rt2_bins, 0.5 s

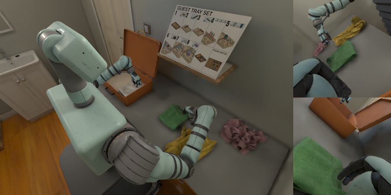R 486 -128 104, 4 10 -99, 31 95 10, 39, tips 12 14 105, 18 65 105, 3 66 105. L 406 284 159, -7 -7 -100, -22 97 -5, 0, tips 18 -37 68, 15 -40 104, 5 -36 63. Base. Camera -16 -378 836, 42 55 -72, 75 -66 -7

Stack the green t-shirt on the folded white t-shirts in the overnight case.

0 128 128 128 128 128 128 131 128 128 128 128 128 128 128 128 128 154 54 125 127 118 132 255 128 128 128 128 128 128 128 128 128 128 128 128
